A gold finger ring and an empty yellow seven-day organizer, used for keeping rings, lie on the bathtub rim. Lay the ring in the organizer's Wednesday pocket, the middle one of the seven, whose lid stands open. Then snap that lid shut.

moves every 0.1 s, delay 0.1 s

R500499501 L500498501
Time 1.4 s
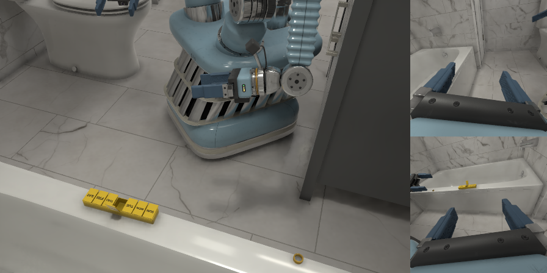C543 R426615517493527404400502508094e447531612 L492623429402518513518530594094e551542460

L500499499500499500500
L500502491499497498500
L500507478498492496500
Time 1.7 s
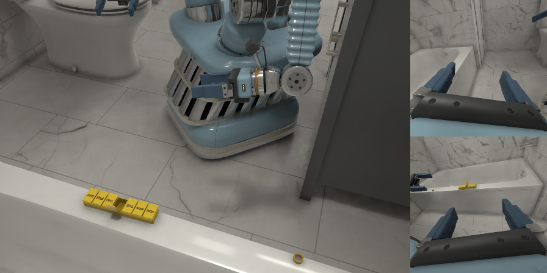C543 R426615517493527404400502508094e447531612 L492623429402518513518530594094e551543460

L501512462498486493500
L504517447498480490500
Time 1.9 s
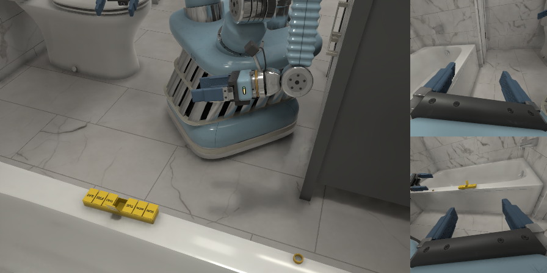C543 R426615517493527404400502508094e447531612 L492625423402521506513531594094e551543459

L509520432499475488500
L517522422500470487500e501508492
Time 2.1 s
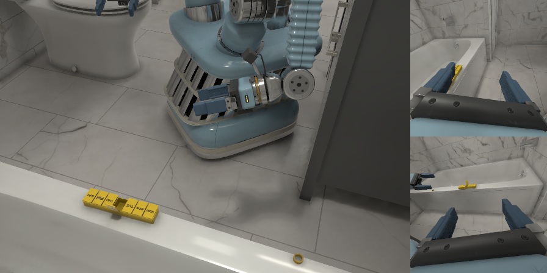C543 R426615517493527404400502508094e447531612 L494631407406531487497531595094e551545458

L528523413502464486500e502509492
L539522412504460486500e501509491
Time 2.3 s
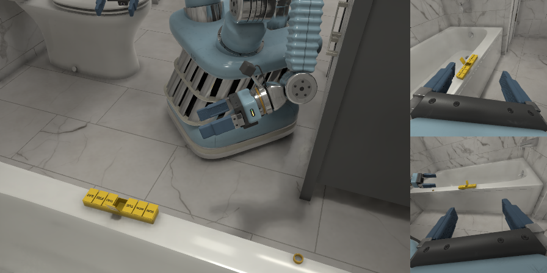C543 R426615517493527404400502508094e448531612 L499636390414539467478531592094e551547456

L549521415507457488500e499509490
L557521424510455490500e499510490
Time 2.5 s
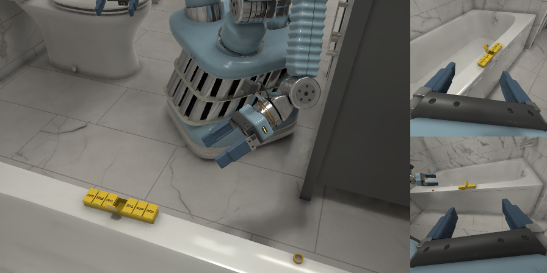C543 R426615517493527404400502508094e447531612 L505639377426546451461531587094e551549453

L563521436514453492500e498511490
L562520453516454495500e497510491
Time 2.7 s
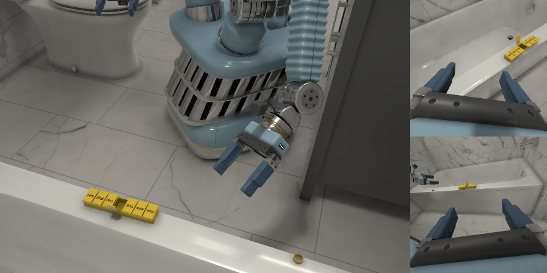C543 R426615517493527404400502508094e447531612 L517644362447555435438527574094e551551451

L559521469518456498500e497511490
L551522484519460501500e497511490
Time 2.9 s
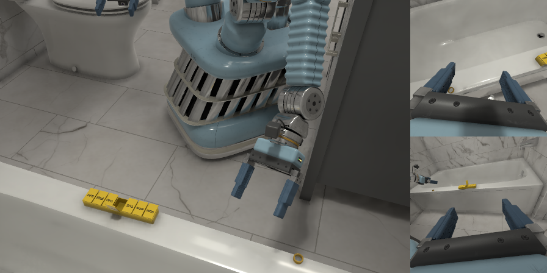C543 R426615517493527404400502508094e447531612 L532650352475566429415520548094e551554449

L541520496520463503500
L529518505520468505500
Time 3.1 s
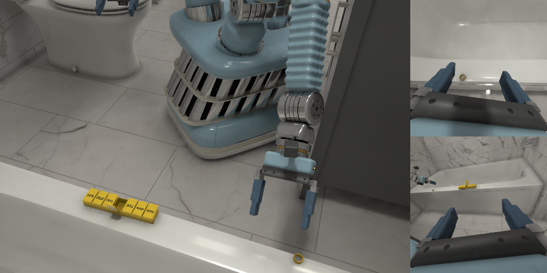C543 R426615517493527404400502508094e447531612 L539654350488573433407514533094e551556448

L519516511518472506500e494509492
L512513513515478505500e493507494
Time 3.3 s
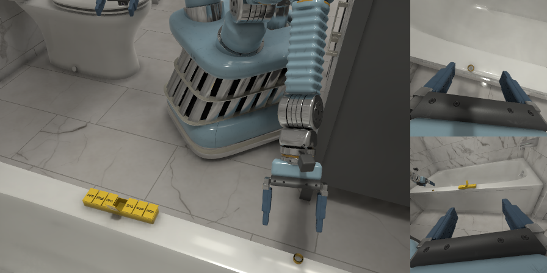C543 R426615517493527404400502508094e447531612 L545658352500583444401506509094e551558446

L504509512513484505500e493506495
L502505510510489504500e498505496
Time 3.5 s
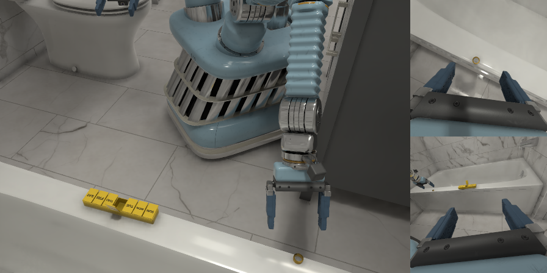C543 R426615517493527404400502508094e448531612 L546661355503588452400502497094e549559445

L500501506505494502500
hold
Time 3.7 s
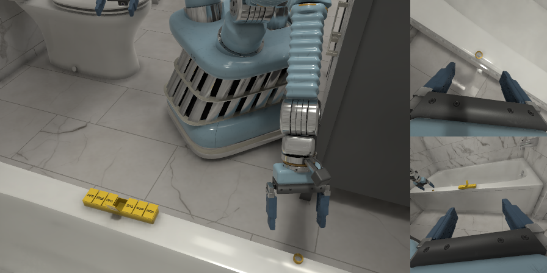C543 R426615517493527404400502508094e447531612 L546662356504590457400500492094e549559445

hold
L500498501500500500500
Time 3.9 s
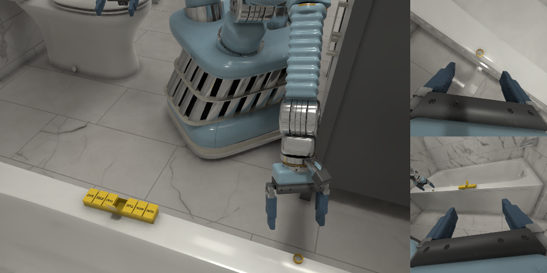C543 R426615517493527404400502508094e447531612 L546662356504590457400500491094e549559445

hold
L500498500
L501498500
L501499499500500500480
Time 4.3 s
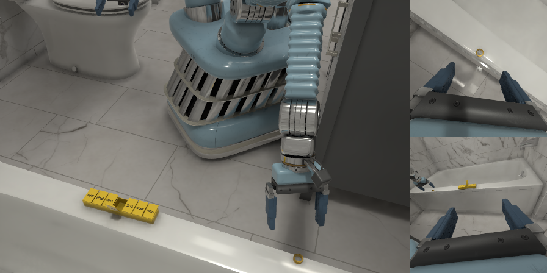C543 R426615517493527404400502508094e447531612 L546662356504590457400500491093e549559445

L501501492
L502505484500500500468e508519490
